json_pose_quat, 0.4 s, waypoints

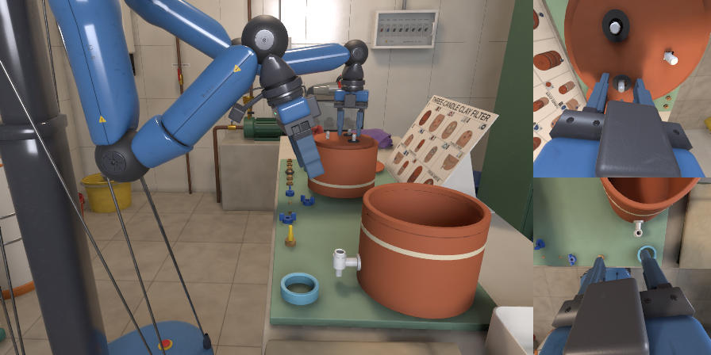R 426 -301 1027, 34 -7 -94, -9 -100 4, 62. L 693 110 986, 0 0 -100, -86 51 0, 44. Base. Camera 216 -897 1223, 20 92 -33, 98 -22 -1
{"right": {"position": [0.426, -0.301, 1.027], "rotation": [0.027, 0.983, -0.041, 0.176], "gripper": 0.062}, "left": {"position": [0.693, 0.110, 0.986], "rotation": [0.001, 0.494, -0.870, -0.001], "gripper": 0.044}, "base": [0.000, 0.000, 0.000]}

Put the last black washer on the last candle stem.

{"left": {"position": [0.684, 0.119, 1.010], "rotation": [0.000, 0.494, -0.870, -0.001]}}
